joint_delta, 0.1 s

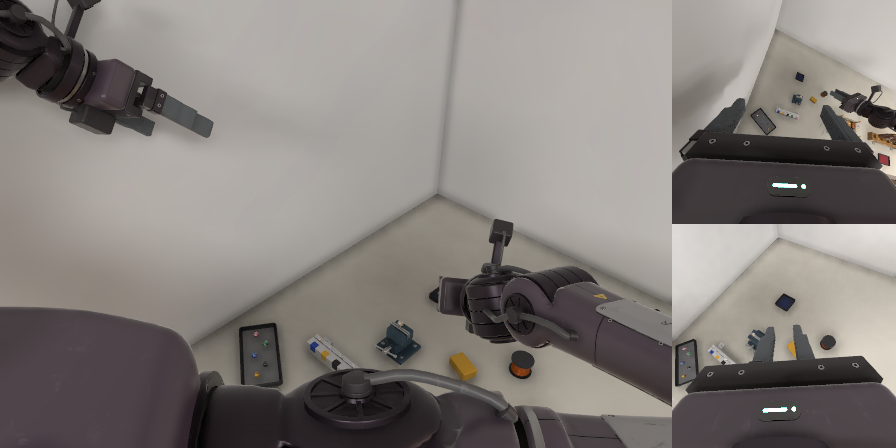R joints 65 100 -88 123 -19 -28 -75, 504 -430 201, 76 -11 -63, -17 -98 -4, 26. L joints 146 29 -127 106 -24 19 -27, 550 -33 466, 45 -58 -68, -60 -76 26, 110. Torso joints 775. Camera -83 -211 763, 81 -3 -59, -5 -100 -2

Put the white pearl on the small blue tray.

R461414473446563438482500 L500501500501500500500500
